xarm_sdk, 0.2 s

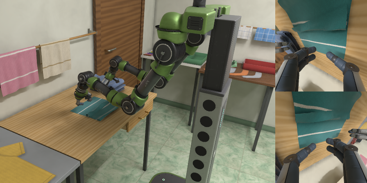R 688 -91 896, 27 58 -77, -28 81 51, 26, tips 0 -22 146, 12 21 147, -12 22 147. L 682 107 886, 27 -58 -77, 28 81 -51, 27, tips 0 22 145, 12 -21 146, -12 -22 147. Base. Camera -284 1256 1631, 41 -82 -41, -88 -47 5
right.set_servo_cartesian([688.1, -91.3, 895.7, 146.7, 22.3, -174.8])
right.set_gripper_position(178)
right.move_thumb(0.0, -22.1, 145.5)
right.move_index(11.5, 21.3, 146.8)
right.move_middle(-11.5, 21.5, 146.7)
left.set_servo_cartesian([682.1, 106.6, 885.6, -146.6, 22.3, 175.1])
left.set_gripper_position(180)
left.move_thumb(0.0, 22.3, 145.1)
left.move_index(11.5, -21.3, 146.3)
left.move_middle(-11.5, -21.7, 146.7)
base.move(0.0, 0.0, 0.0)

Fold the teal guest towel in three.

right.set_servo_cartesian([696.3, -90.5, 889.3, 152.9, 23.0, -161.4])
right.set_gripper_position(177)
right.move_thumb(0.0, -22.4, 145.6)
right.move_index(11.5, 21.4, 147.3)
right.move_middle(-11.5, 21.9, 147.1)
left.set_servo_cartesian([690.4, 106.0, 879.1, -152.8, 23.1, 162.2])
left.set_gripper_position(181)
left.move_thumb(0.0, 22.5, 145.2)
left.move_index(11.5, -22.0, 146.2)
left.move_middle(-11.5, -21.2, 146.1)
base.move(-0.1, 0.0, 0.0)
